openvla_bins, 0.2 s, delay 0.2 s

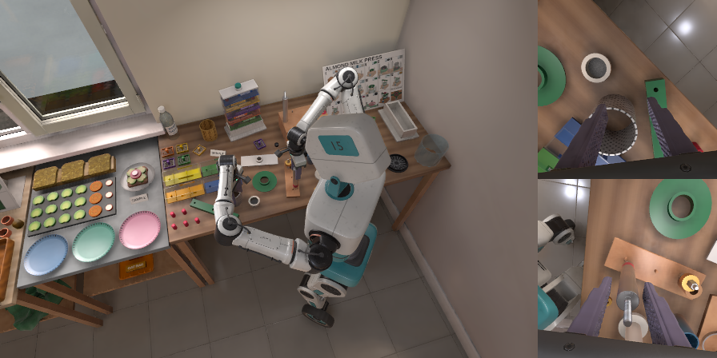R 127 -31 1486, 6 54 84, -27 -80 54, 45. L -148 77 1465, 6 55 84, -37 79 -49, 57. Base. Camera 1391, -5 -54 -84

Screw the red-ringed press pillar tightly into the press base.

128 128 129 128 128 128 89 128 128 128 128 128 128 113 128 128 128
